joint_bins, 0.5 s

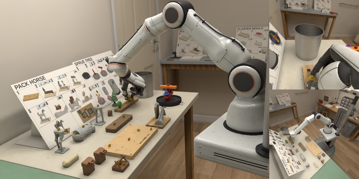R joints 1 44 82 -72 65 130, 773 -175 868, 41 -12 -91, -29 -96 -1, 5, tips 22 47 177, 23 85 179, 9 62 105, -14 57 94, -30 56 85. Torso joints 497. Base. Camera -245 974 1341, 62 -73 -27, -77 -63 -8

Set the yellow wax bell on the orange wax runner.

128 126 128 129 130 125 0 130 141 124 131 116 123 128 128 123 128 128 123 128 129 123 128 128 128 128
